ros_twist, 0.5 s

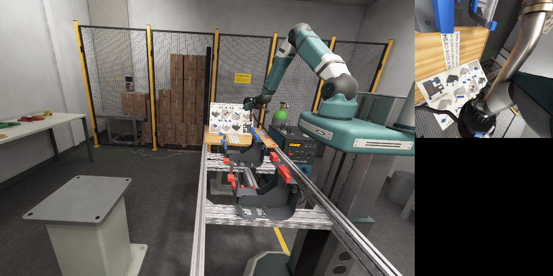R 233 -619 309, -31 -93 -21, 90 -21 -39, 10, tips 25 34 124, 21 51 124, 4 67 129. Base. Camera 567 689 517, -2 -94 -34, -100 0 5

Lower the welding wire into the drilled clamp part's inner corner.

twist: {linear: {x: 0.102, y: -0.030, z: -0.007}, angular: {x: -0.12, y: 0.03, z: 0.16}}
gripper: {position: 0.000}
thumb: {thumb_x: 0.006, thumb_y: -0.002, thumb_z: 0.000}
index: {index_x: 0.000, index_y: 0.001, index_z: 0.000}
middle: {middle_x: 0.001, middle_y: 0.000, middle_z: 0.000}
cmd_vel: {linear: {x: 0.000, y: 0.000}, angular: {z: 0.000}}
